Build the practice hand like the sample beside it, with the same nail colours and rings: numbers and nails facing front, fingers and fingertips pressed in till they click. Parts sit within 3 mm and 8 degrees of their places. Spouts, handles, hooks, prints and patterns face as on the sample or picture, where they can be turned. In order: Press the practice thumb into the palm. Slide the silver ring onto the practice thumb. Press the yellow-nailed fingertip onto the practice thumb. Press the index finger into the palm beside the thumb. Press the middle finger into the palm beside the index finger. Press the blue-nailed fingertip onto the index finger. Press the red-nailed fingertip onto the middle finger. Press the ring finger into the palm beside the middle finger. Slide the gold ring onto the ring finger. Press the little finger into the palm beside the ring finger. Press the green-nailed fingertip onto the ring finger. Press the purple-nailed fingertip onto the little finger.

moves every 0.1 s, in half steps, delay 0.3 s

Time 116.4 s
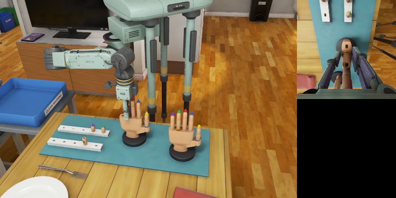C533 R470664477500600500521500598033e393621520

R480436492503502508500
R461468484505504513500
R431510471508504525500
R409544462512506534500e507496496
R397568459512508542500e509502490
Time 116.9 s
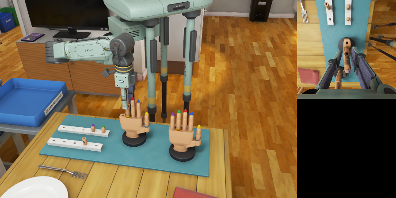C533 R468650476497600501521500598027e396613521

R396580462512508549500e516502486
R399590465511508551500e526490485
R403594470511508549500e525498481
R413598481508506542500e516518478
R429598490506504530500e504536480
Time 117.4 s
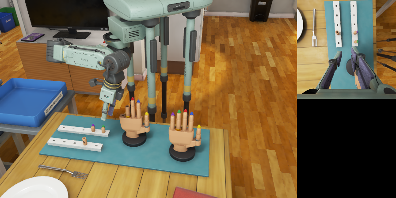C533 R446660468468594512527497596027e398613520

R453578499502502518500e496532489
R476550504e489520499
R491526503
R494512502
R498504501
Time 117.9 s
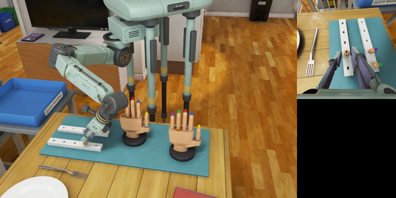C533 R426683464442579521533499594027e401617515

R500502500
hold
hold
R501502502500500500473
hold
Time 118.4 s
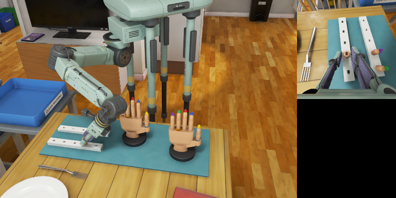C533 R425687464441578520533500594027e400619515

R501502502
hold
hold
hold
hold
hold
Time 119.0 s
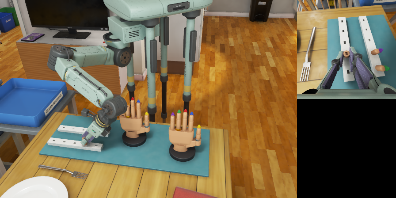C533 R425687464441578520533500594015e400619515

hold
hold
R503502501
hold
hold
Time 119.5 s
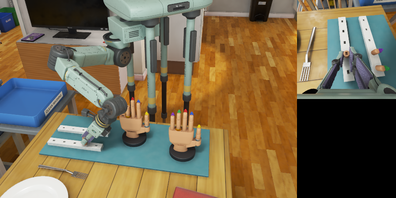C533 R425687464441578520533500594015e400619515

R500484500
R503466501496504499500
R507448502468524505500
R512444504437548509500e492448532
R518446509419564504500
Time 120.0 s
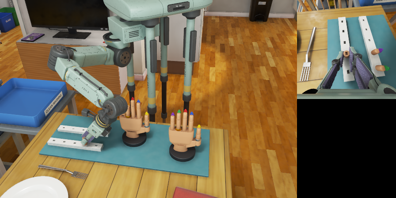C533 R425686464441578520533500594015e400619515

R523450511413568494500
R525458512417570480500
R527464512423568467500e442510554
R529468511426570451500
R530470513436568442500
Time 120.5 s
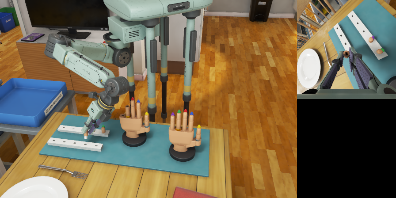C533 R429673466444583501565544562015e396608524

R527472512447568431500
R530474513457568424500
R532474512469570416500e437570568
R534474514483568413500e445574563
R535474516497566412500
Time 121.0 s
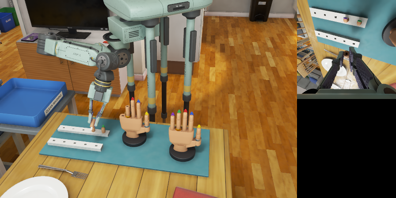C533 R437665469474593473596523486015e380613540

R536474517510568412500
R537476517525566418500
R540476518537568422500e487548517
R543476521549568428500e494518513
R546478522559566438500e498486511
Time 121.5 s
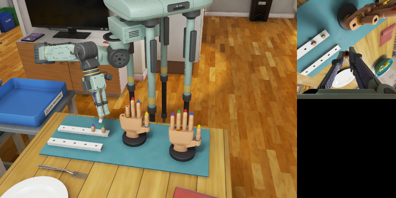C533 R445658473523589461560455433015e368632555

R547488520563562451500e504472499
R546498516563556462500e509470489
R537512509543536477500
R524522502520516489500
R513518500
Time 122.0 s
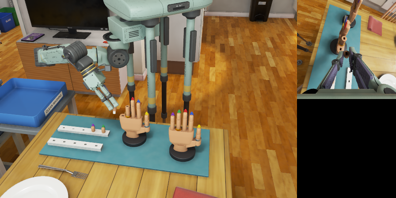C533 R456652478554580474484479403015e366635557

R504510501500500500500
R502504499
hold
hold
hold
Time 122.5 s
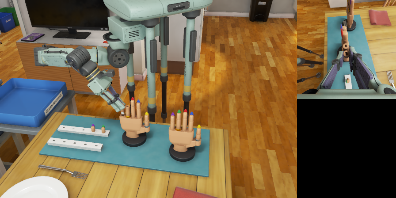C533 R462655479559578480467501405015e367634555

hold
R500504500
R499508498501502502500
R499516498
R500520500500500500500
R500516500
R500506500
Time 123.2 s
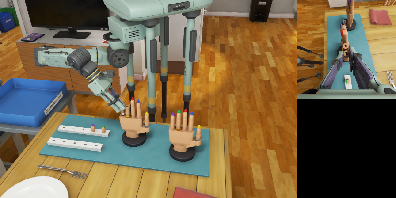C533 R462656479559578480467500406015e367634555

hold
hold
hold
R500508500
R500516500
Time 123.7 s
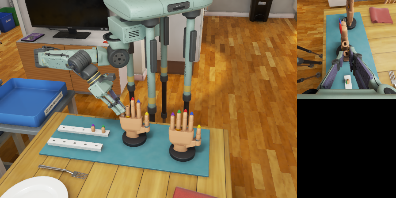C533 R462659479559578480467500406015e367635555

R500522500
R500522500
R500528500
R500534500
hold
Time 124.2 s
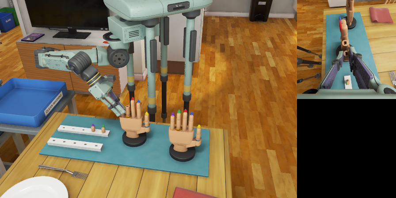C533 R462661479559578479467500406015e367636556

R502534499
hold
hold
R502520499
R502510499
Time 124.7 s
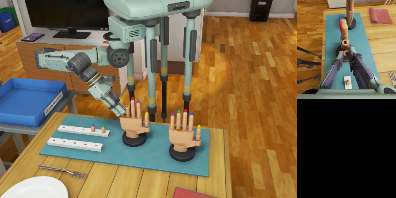C533 R462661479560577479467500406015e366638556

R500504500
R500500500501500504510
R500498500
hold
hold
hold
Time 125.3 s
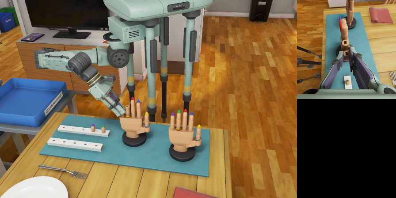C533 R462661479559578479467500406016e367637556

hold
R494488502
R489474504500500500503
R479464507
R472472510
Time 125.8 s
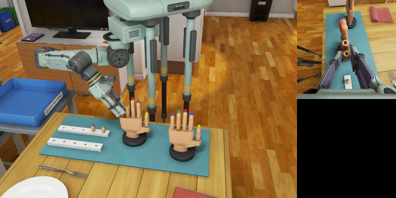C533 R462661479558579480467500406025e367636555

R455498511e489506536
R436530516e485526549
R422562520503500501500
R421582523
R429594520501500504500
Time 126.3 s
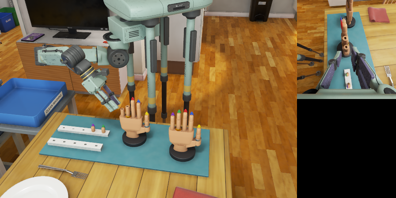C533 R454656481558579479467500406028e366635560

R442596516
R468584507
R494568500
R509550497
R511534496e501508497
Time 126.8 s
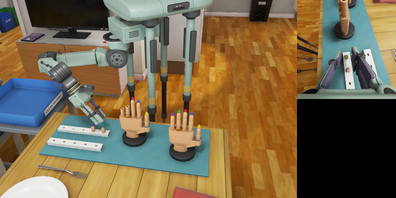C533 R437677486557579480467500406028e362650575

R508520497e502498493
R504510499
R502504499
hold
hold
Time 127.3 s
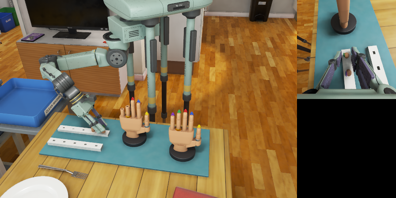C533 R438687485557580480467500406028e362656576

hold
R500502500500498500472
R500504500
R502504499500500500500
hold
hold
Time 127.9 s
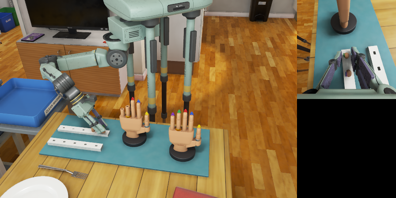C533 R439688485557580481468500405024e362656576

hold
hold
R500486500
R502464499
R511432496
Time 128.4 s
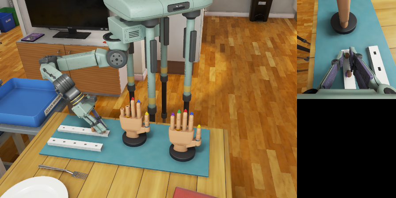C533 R439688485557580480467500405016e362656576

R527406493
R543390490
R555386488e512420447
R562390485
R570392482
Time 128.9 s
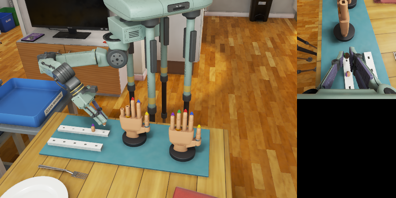C533 R442673484557580480467500406015e362650572

R574402481
R574412481
R562444485
R549476488
R531506492
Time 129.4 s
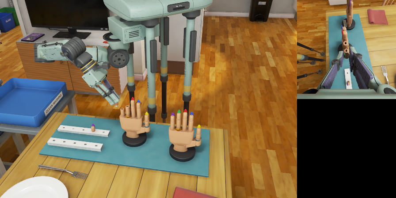C533 R459646480556580481467500405015e367630557

R517520494
R506518498
R502510499
R500506500
hold
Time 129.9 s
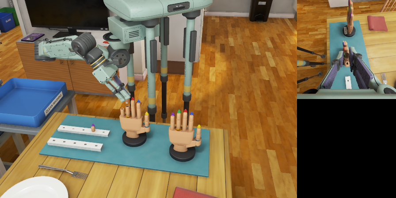C533 R468643478557580481467500405015e372624549

hold
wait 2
R500502500498500501500
R500508500497500499500e496500508
R500516500
R500522500
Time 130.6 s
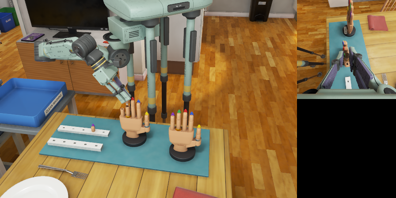C533 R469644478557580480467500406015e372625549

R500516500
hold
hold
hold
R500512500
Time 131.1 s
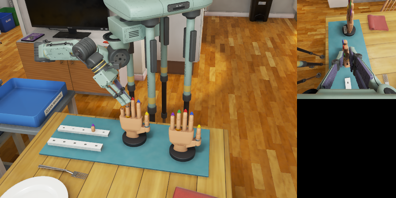C533 R468647478558579479467499406015e371626550

R500520500
R500524500
R500522500
R500522500
hold
hold
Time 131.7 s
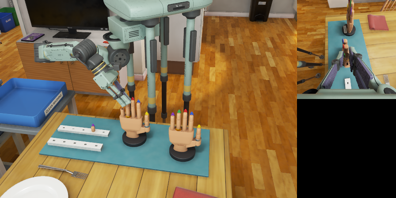C533 R468648478558579479467499406015e370627550

R502510499
R502500499503500503510
R502498499
hold
hold
hold
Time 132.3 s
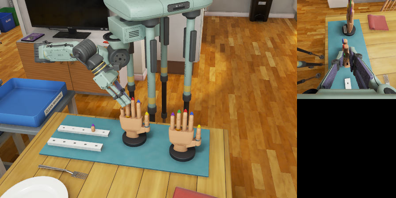C533 R469649478558579479467499406018e370627550

hold
R494488502
R485476505
R469478508500500500503
R453494512
R429526516
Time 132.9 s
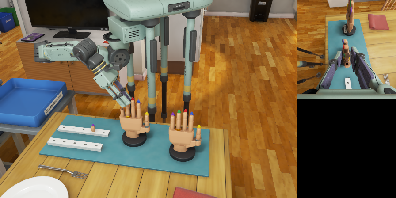C533 R468647478557579480467499406025e371626550

R410552520e467554570
R400572524
R403578525
R402586523500500500500
R408588521
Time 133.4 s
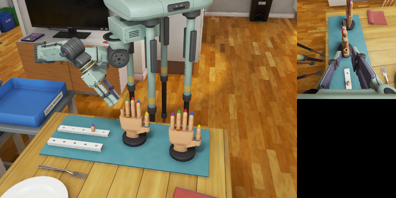C533 R454650482557579479467499406028e366633560

R418588520502498499500
R431586515e499556553
R458576508e502542535
R487560500e503530514
R508546497e503522501
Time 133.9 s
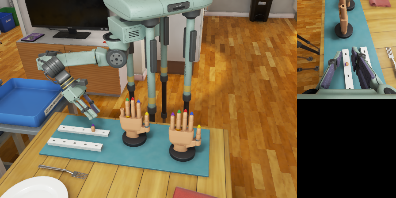C533 R430671487559578479467500405028e362652579

R511536496e501514502
R509520497
R506508498
R502502499
hold
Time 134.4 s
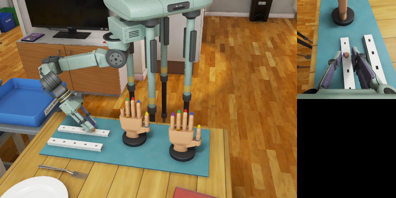C533 R426686488559579480468500405028e363661583

hold
R502502499500500500471
R502506499
hold
hold
hold
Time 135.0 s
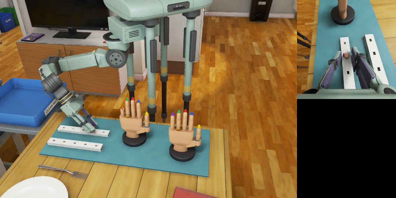C533 R427688488558579480468500405027e363661583

hold
hold
hold
R500486500
R502466499
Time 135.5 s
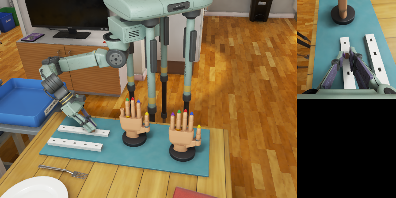C533 R427688488558579480468500405016e363661583

R512434498
R526410495
R544398491e497434461
R557396487499500498500
R568394483
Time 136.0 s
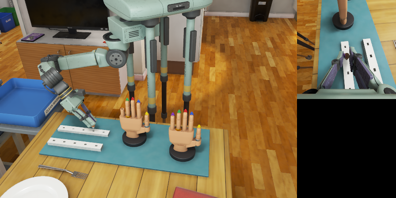C533 R428679488558579480468500405015e362658581

R574400483
R576410482
R574426483e521436444
R564454484
R547484488
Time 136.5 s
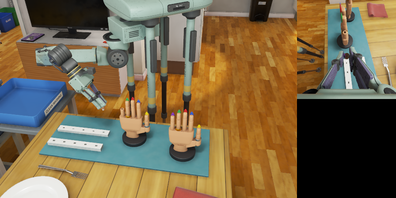C533 R444653484558579480468500405015e363640568

R529508492
R515520495
R506520498
R502512499
hold
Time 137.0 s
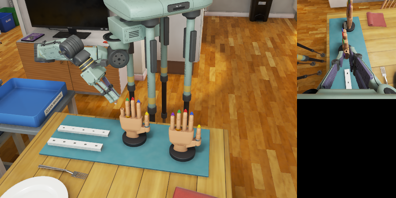C533 R457646481559579480468500405015e367630558

hold
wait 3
R509500497498500501500
R519500494
R527502493498500501500
R525504493
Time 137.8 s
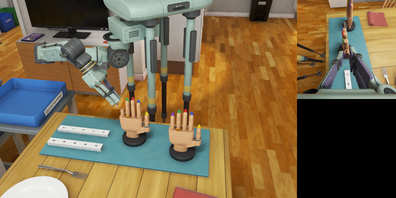C533 R458648481559578480468500405015e367631557

R518506496
R508508497
R502514499
R500520500
hold
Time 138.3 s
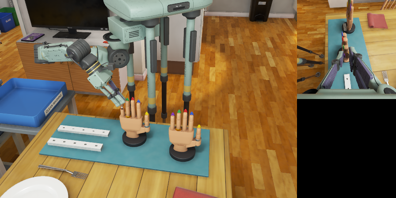C533 R463649479558578479468499405015e368630554

R500508500
hold
hold
R500512500
R500520500
R500524500
